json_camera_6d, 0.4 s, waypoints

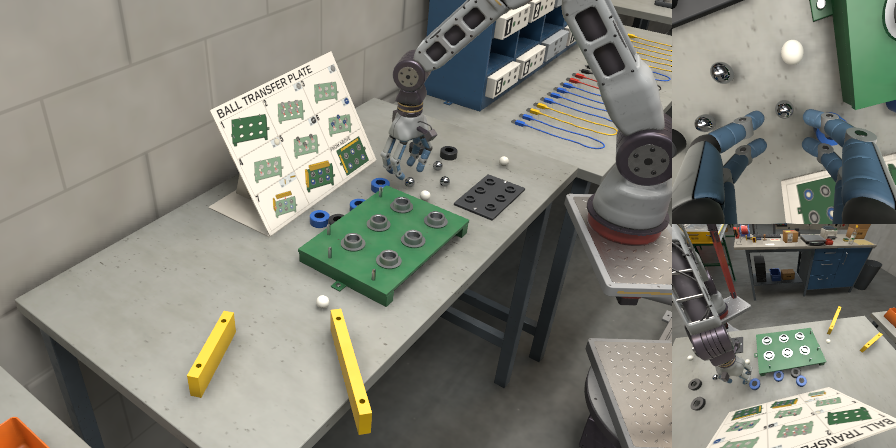R 172 -139 1649, 0 82 58, -81 34 -48, 42, tips 18 -29 146, 18 29 146, -18 29 146, -18 -29 146. Base. Camera 892, 1 -81 -58
{"arm": {"position": [0.172, -0.139, 1.649], "rotation": [0.591, 0.465, -0.659, -0.807, 0.341, -0.483], "gripper": 0.042, "thumb": [0.018, -0.029, 0.146], "index": [0.018, 0.029, 0.146], "middle": [-0.018, 0.029, 0.146], "ring": [-0.018, -0.029, 0.146]}, "base": [0.000, 0.000, 0.000]}

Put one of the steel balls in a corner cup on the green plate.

{"arm": {"position": [0.172, -0.134, 1.652], "rotation": [0.592, 0.468, -0.656, -0.806, 0.341, -0.483], "gripper": 0.039, "thumb": [0.018, -0.026, 0.146], "index": [0.018, 0.026, 0.146], "middle": [-0.018, 0.026, 0.146], "ring": [-0.018, -0.026, 0.146]}, "base": [0.000, 0.000, 0.000]}
